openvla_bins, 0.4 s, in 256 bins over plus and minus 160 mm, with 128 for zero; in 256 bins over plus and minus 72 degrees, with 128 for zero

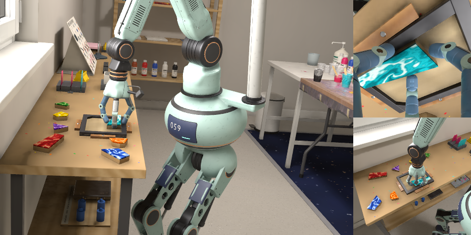R -213 13 1569, -11 95 28, -83 7 -55, 52, tips 0 -35 146, 29 16 147, -30 17 147. Base. Camera 499, 10 -96 -28

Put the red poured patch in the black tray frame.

128 108 119 128 131 129 137 128 118 129 137 134 128 119 134 128 128 128 128
